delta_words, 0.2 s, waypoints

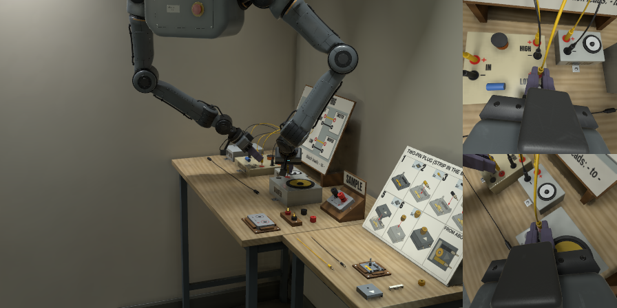R 214 660 2116, 7 70 71, 99 0 -10, 10. L 116 686 2347, 70 70 11, 16 0 -99, 10. Base. Camera 1580, 0 27 96, 100 0 0

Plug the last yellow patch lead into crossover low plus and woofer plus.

R left 1 down 4 tipaway 0 close 10 L down 4 close 10 B500500500
